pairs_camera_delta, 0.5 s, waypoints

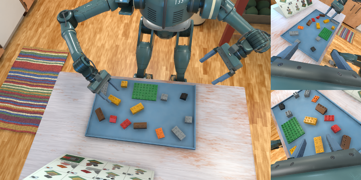R -110 23 1025, 64 65 41, -53 76 -38, 65. L 315 -83 897, -70 51 50, -27 -83 48, 110. Base. Camera 1735, -6 -49 -87

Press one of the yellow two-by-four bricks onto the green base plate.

R: position x=+0 y=+3 z=+6 rotation rx=+0.0 ry=+0.0 rz=+0.0 grip=-17 | L: position x=+0 y=+0 z=+0
